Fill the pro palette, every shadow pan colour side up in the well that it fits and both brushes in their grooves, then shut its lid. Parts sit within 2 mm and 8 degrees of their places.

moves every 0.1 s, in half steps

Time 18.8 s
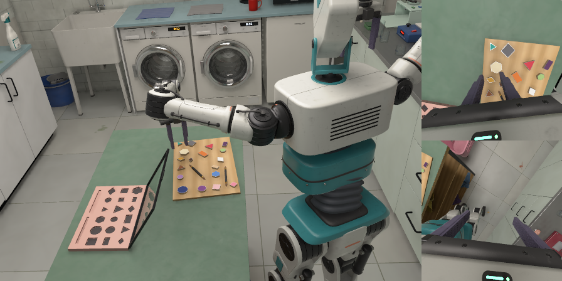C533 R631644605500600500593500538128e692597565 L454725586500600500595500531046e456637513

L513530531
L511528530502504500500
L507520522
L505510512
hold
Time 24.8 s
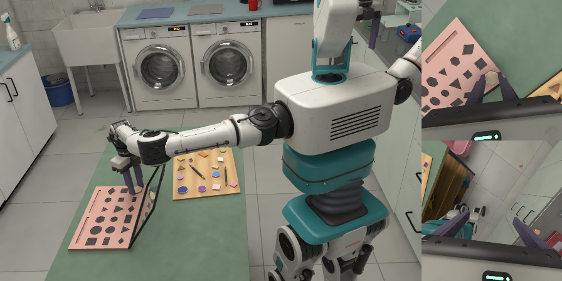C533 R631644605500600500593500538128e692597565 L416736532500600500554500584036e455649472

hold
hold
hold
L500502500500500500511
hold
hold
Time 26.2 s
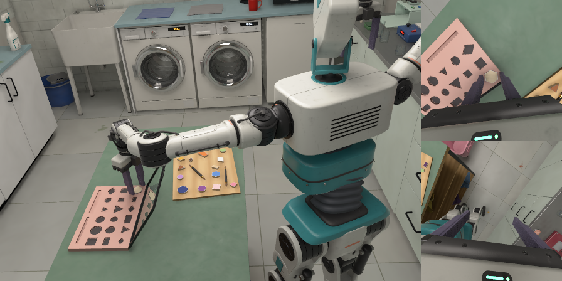C533 R631644605500600500593500538128e692597565 L416734532500600500554500584047e455649470

L518464543494496506500
L531462563490494508500
L541462572488492511500
L553468570491490514500
L565472559491488516500e495476556
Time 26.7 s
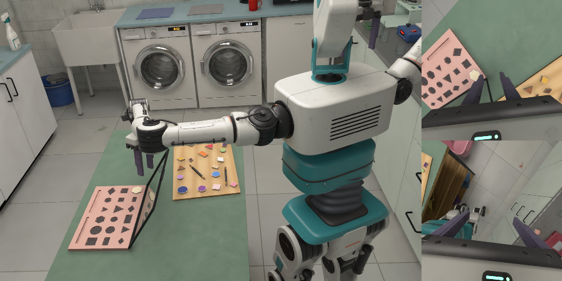C533 R631644605500600500593500538128e692597565 L425725548491599492548511587047e453645482

L576478545493484516500e498476542
L585486528497482514500e499484530
L590496502503482512500e500496502
L589504480509482512500e501504478
L580512456512482507500
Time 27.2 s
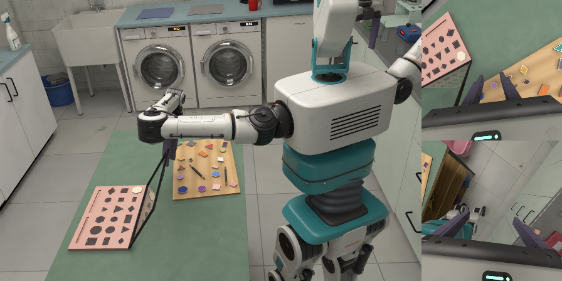C533 R631644605500600500593500538128e692596565 L448722553478597489532518593047e452642487

L567518439516484501500
L547522424518486499500
L528524417518488497500
L515524425514492495500
L503520442510494496500
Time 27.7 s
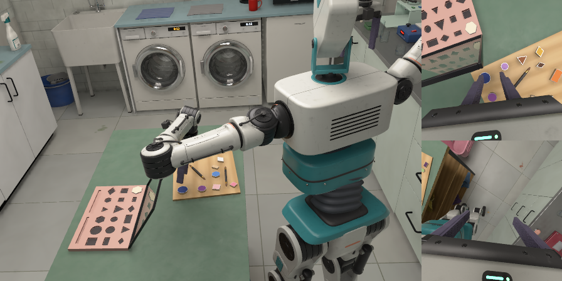C533 R631644605500600500593500538128e692597565 L460727533478598502520502598047e459653459

L496516464e532530445
L495512482e515518475
L498508494500500500500e504502496
Le500496500
hold
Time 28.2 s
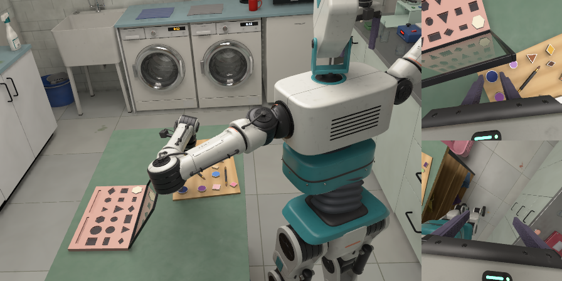C533 R631644605500600500593500538128e692597565 L459730528479598504519500598047e464657451

hold
L500510500
L498520500
L496522502
L496518502
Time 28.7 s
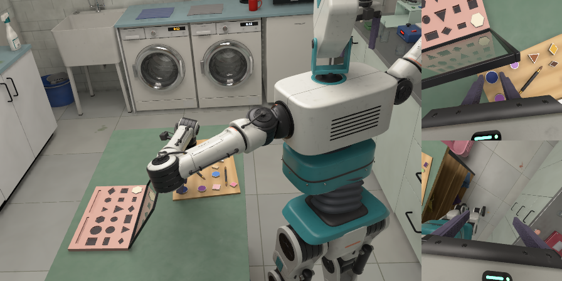C533 R631644605500600500593500538128e692597565 L459734528479598504519500598047e463656452

L498514500
L500510500
hold
hold
hold
L500500500500500500460
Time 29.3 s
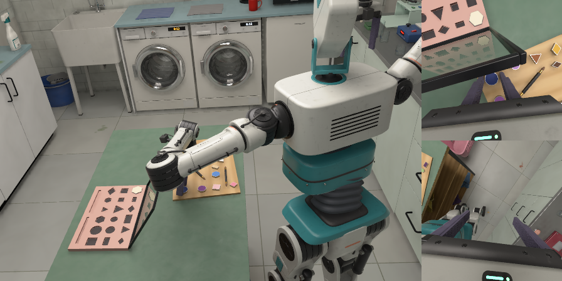C533 R631644605500600500593500538128e692597565 L458736529479598504519500598047e463656453

L498500500500500500460
L498500500500500500460
L500500500500500500461
hold
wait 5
L500490500
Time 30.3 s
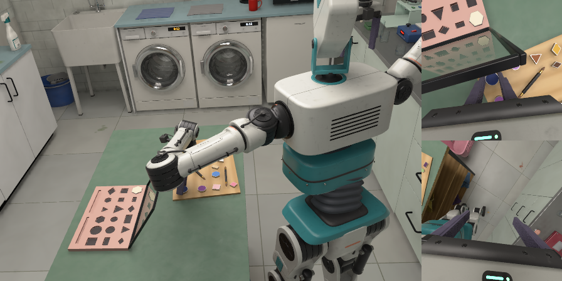C533 R631644605500600500593500538128e692597565 L458736529479598504519500598038e463656453

L502476500
L508454500500500498500
L512436501
L516418501500500496500
L518404501500502494500
